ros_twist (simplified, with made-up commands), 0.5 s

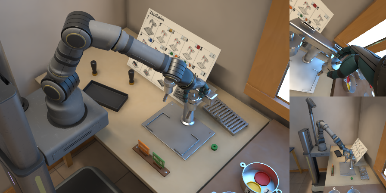R 403 -314 257, -1 0 -100, 96 -28 -1, 53, tips 13 7 104, 20 72 105, 5 72 105. Base. Camera -340 -810 1198, 48 48 -73, 72 -70 1

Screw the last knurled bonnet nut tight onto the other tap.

twist: {linear: {x: -0.002, y: -0.004, z: -0.001}, angular: {x: 0.00, y: 0.00, z: 1.76}}
gripper: {position: 0.053}
thumb: {thumb_x: 0.000, thumb_y: 0.000, thumb_z: 0.000}
index: {index_x: 0.000, index_y: 0.000, index_z: 0.000}
middle: {middle_x: 0.000, middle_y: 0.000, middle_z: 0.000}
cmd_vel: {linear: {x: 0.000, y: 0.000}, angular: {z: 0.000}}
